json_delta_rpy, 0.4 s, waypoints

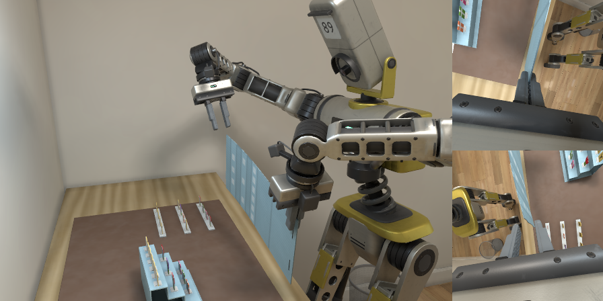R 392 -196 344, -6 43 -90, 99 -10 -12, 26. L 414 197 219, -9 -34 -94, -99 13 5, 2. Base. Camera 856 816 605, -41 -86 -29, -90 43 -2

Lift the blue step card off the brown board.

{"right": {"position": {"x": 20.6, "y": -34.3, "z": 22.5}, "rotation": {"roll": 3.8, "pitch": 24.3, "yaw": -36.0}, "grip": 0.27}, "left": {"position": {"x": -2.1, "y": -17.0, "z": -13.6}, "rotation": {"roll": -12.3, "pitch": 3.7, "yaw": 8.9}, "grip": 0.00}, "base": {"forward": 0.1, "left": 0.0, "turn_left": 0.0}}
